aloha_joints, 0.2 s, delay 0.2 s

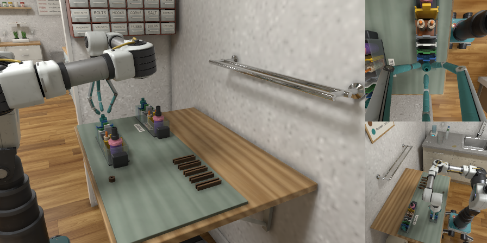R joints 102 -1 -86 94 -84 93 125, 373 189 927, 0 0 -100, -87 50 0, 34, tips 0 -24 199, 20 12 199, -20 12 200. Torso joints 268. Base. Camera 186 -972 1332, 41 83 -38, 90 -44 0
[1.780, -0.018, -1.506, 1.633, -1.467, 1.623, 2.179, 0.19, 0.000, -0.024, 0.199, 0.020, 0.012, 0.199, -0.020, 0.012, 0.200, 0.268, 0.000, 0.000, 0.000]

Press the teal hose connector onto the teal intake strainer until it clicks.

[1.842, 0.205, -1.417, 1.840, -1.366, 1.703, 2.183, 0.48, 0.000, -0.051, 0.199, 0.044, 0.026, 0.199, -0.044, 0.026, 0.200, 0.268, 0.000, 0.000, 0.000]
